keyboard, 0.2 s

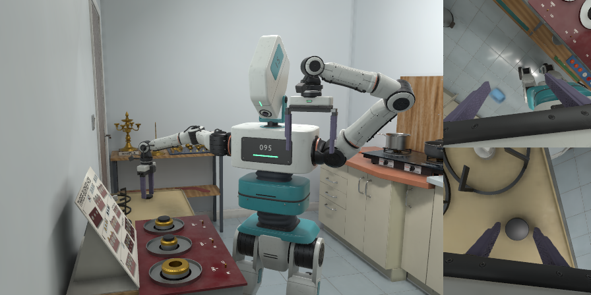R -401 610 2008, 0 100 -1, 28 1 96, 76. L 283 222 1230, 0 100 -1, -90 1 44, 128. Base. Camera 638, 0 18 98, 100 1 0

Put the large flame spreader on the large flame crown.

R> f2
